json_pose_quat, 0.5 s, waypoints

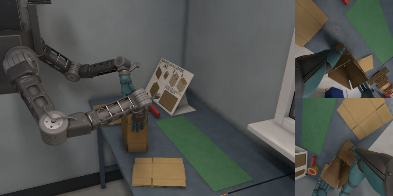R 525 -264 1046, 10 98 -14, 2 -14 -99, 96, tips -1 -5 122, 26 143 97, 4 155 101, -18 146 97. L 538 -110 1047, -10 -98 -14, -4 -13 99, 30, tips 56 -104 75, 27 -144 96, 5 -153 102, -18 -145 98. Base. Camera 178 -1431 1652, 29 86 -41, 95 -32 1
{"right": {"position": [0.525, -0.264, 1.046], "rotation": [0.655, -0.754, 0.026, -0.046], "gripper": 0.096, "thumb": [-0.001, -0.005, 0.122], "index": [0.026, 0.143, 0.097], "middle": [0.004, 0.155, 0.101], "ring": [-0.018, 0.146, 0.097]}, "left": {"position": [0.538, -0.110, 1.047], "rotation": [0.656, 0.752, -0.051, -0.025], "gripper": 0.030, "thumb": [0.056, -0.104, 0.075], "index": [0.027, -0.144, 0.096], "middle": [0.005, -0.153, 0.102], "ring": [-0.018, -0.145, 0.098]}, "base": [0.000, 0.000, 0.000]}

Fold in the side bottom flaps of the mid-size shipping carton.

{"right": {"position": [0.503, -0.265, 1.100], "rotation": [0.681, -0.719, -0.072, -0.120], "middle": [0.004, 0.156, 0.098], "ring": [-0.018, 0.148, 0.093]}, "left": {"position": [0.511, -0.114, 1.101], "rotation": [0.688, 0.711, -0.121, 0.075], "gripper": 0.029, "index": [0.027, -0.144, 0.097], "ring": [-0.018, -0.144, 0.098]}}
